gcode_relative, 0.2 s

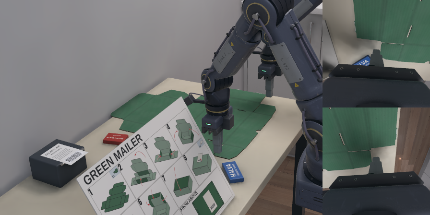R 430 -231 40, 0 0 -100, 9 -100 0, 0. L 391 190 40, 0 0 -100, 9 -100 0, 0. Base. Camera -305 1340 832, 55 -71 -44, -81 -59 -6

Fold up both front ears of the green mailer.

T1 G91 G1 X0.0 Y0.0 Z0.0 A0.0 B0.0 C0.0 S0.5
